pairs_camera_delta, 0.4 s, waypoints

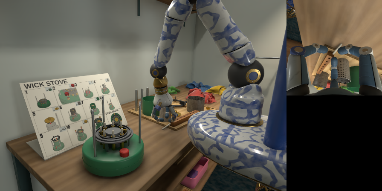R 111 120 861, 18 91 37, -64 -18 75, 28, tips 0 -27 133, 17 9 133, -17 10 133. Base. Camera 394, 1 -97 -25

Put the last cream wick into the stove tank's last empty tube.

position x=-1 y=+3 z=+4 grip=-9 thumb thumb_x=+0 thumb_y=+8 thumb_z=+0 index index_x=-2 index_y=-1 index_z=+0 middle middle_x=+3 middle_y=-2 middle_z=+0 | base forward=+0 left=+0 turn_left=+0.0
